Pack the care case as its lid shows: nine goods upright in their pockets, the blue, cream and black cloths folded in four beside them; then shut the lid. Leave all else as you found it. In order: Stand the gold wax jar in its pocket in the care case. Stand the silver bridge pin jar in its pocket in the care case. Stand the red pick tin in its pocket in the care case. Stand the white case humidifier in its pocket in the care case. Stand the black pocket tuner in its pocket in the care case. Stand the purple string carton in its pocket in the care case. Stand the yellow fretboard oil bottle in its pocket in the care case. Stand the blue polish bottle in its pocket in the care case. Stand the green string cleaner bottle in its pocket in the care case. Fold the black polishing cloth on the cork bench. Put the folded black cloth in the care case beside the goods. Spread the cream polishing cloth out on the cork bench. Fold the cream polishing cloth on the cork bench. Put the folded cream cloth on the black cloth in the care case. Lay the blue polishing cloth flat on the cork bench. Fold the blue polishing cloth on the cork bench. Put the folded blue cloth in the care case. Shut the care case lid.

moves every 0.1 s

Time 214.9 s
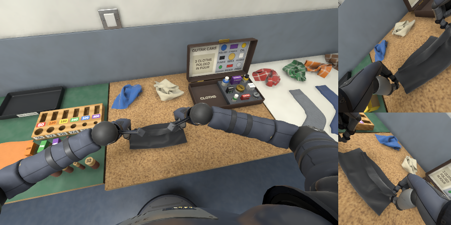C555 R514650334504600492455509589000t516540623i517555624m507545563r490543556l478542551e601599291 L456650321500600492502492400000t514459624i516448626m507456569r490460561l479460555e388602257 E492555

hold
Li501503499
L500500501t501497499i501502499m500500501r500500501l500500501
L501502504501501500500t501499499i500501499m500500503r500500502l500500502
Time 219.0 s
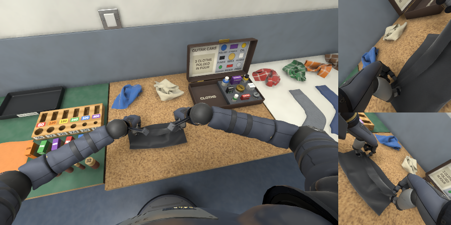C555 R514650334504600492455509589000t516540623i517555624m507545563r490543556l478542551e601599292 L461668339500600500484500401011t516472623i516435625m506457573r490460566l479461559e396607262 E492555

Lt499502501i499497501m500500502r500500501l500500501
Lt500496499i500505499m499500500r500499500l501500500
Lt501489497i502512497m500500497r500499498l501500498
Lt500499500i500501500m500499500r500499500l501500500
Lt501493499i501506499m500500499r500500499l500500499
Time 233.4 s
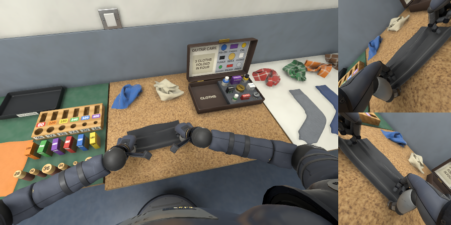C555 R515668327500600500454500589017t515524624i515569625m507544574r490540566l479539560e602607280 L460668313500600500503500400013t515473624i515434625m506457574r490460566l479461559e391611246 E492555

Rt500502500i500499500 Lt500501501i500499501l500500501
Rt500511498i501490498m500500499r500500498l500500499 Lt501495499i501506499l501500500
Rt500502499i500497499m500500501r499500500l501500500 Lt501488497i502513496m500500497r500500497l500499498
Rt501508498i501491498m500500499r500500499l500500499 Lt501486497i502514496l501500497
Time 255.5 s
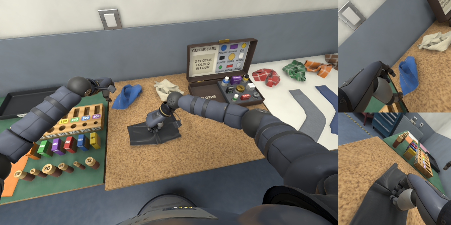C555 R483669339500600500403500476000t516540622i517556624m507545563r490541557l478541551e570600307 L430637372501599514491514401032t515486624i515421625m506456574r490460566l479461560e389593271 E492555

Rt503526487i505475487r500502499
Ri505474487
Rt503527487
Ri505474486
Rt503528486i505473486
hold
hold
Rt503529486
Ri505472485
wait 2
R500500500t503530485
R500497500
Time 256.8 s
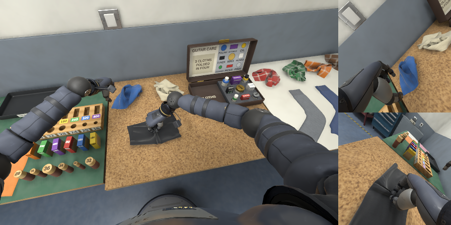C555 R483669339500600500403500476000t516540623i517555624m507545563r490543556l478541551e570599308 L430637373501599514491514401032t515486624i515421625m506456574r490460566l479461560e389593271 E492555

R500493500
R500490500
R500488499
R501488500
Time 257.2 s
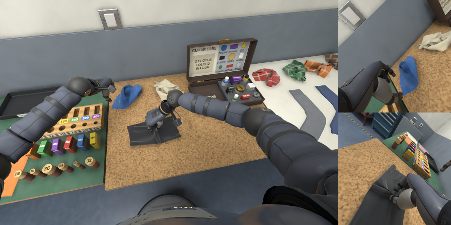C555 R483665339500600500403500476000t516540623i516555624m507545563r490543556l478541551e571598308 L430637372501599513491514401032t515486624i515421625m506456574r490460566l479461560e389593271 E492555

R501488500e505493504
R500489500e504493504
R499488500e504494503
R500486500e504494503
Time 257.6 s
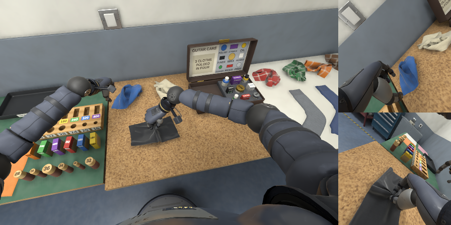C555 R483660339500600500403500476000t516540623i516555624m507545563r490543556l478541551e573595309 L430637372501599513491514401032t515486624i515421625m506456574r490460566l479461560e389593271 E492555

R500484500
R500483500
R500482500
R500482500
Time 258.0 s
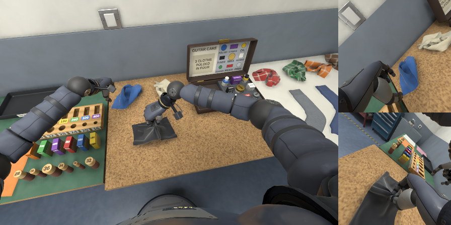C555 R484653339500600500403500476000t516540623i516555624m507545563r490543556l478541551e575593311 L430637372501599514491514401032t515486624i515421625m506456574r490460566l479461560e389593271 E492555

R500482500
R500483500
R500486500
R500490499
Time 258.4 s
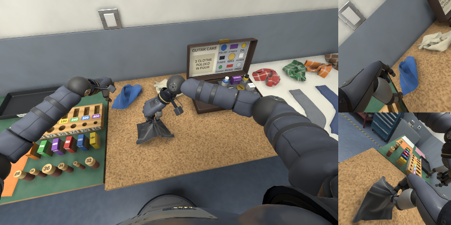C555 R483646339500600500403500476000t516540623i516555624m507545563r490543556l478541551e576590312 L430637372501599513491514401032t515486624i515421625m506456574r490460566l479461560e389593271 E492555

R501494500
hold
R500500500
hold
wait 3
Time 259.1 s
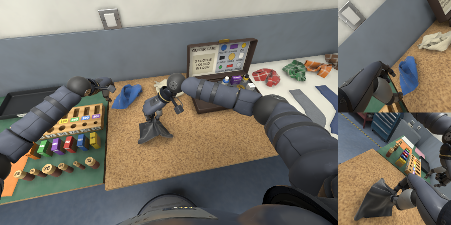C555 R484645339500600500403500476000t516540623i516555624m507545563r490543556l478541551e576589312 L430637372501599513491514401032t515486624i515421625m506456574r490460566l479461560e389593271 E492555

R500496500
R500491500
R500484500
R500481500
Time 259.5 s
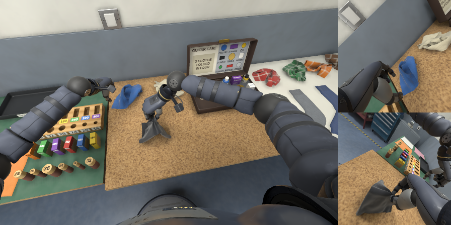C555 R484641339500600500403500476000t516540623i516555624m507545563r490543556l478541551e577588313 L430637372501599513491514401032t515486624i515421625m506456574r490460566l479461560e389593271 E492555

R501480500
R503480500
R506482502500501500500e508489503
R510485504500503500500
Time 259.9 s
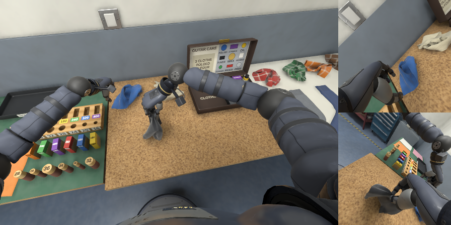C555 R485633339500600500403500477000t516540623i516555624m507545563r490543556l478541551e579584314 L430637372501599513491514401032t515486624i515421625m506456574r490460566l479461560e389593271 E492555

R511490505500508500500
R511494504500511500500
R512496505500513500500
R514496506500514500500 L500500500
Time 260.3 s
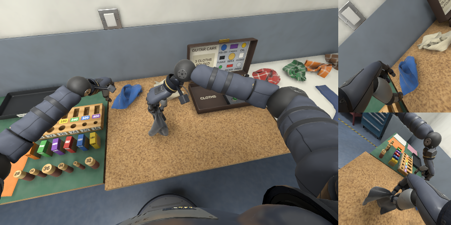C555 R490629341500600500400500491000t515540623i516555624m507545563r490543556l478541551e585582313 L430637372501599513491514401032t515486624i515421625m506456574r490460566l479461560e389593271 E492555

R516497506500514500500
R518497506500514500500
R518497507500514500500
R518496508500513500500
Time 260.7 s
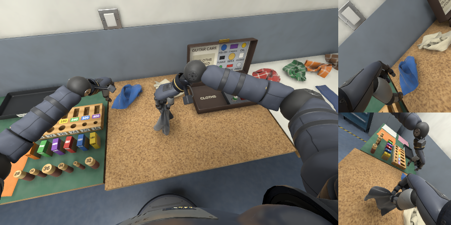C555 R497628344500600500401500512000t515540623i517555624m507545563r490543556l478541551e593581310 L430637373501599513491514401032t515486624i515421625m506456574r490460566l479461560e389593271 E492555

R518496507500513500500
R517496507500514500500
R517497507500514500500
R517497507500513500500
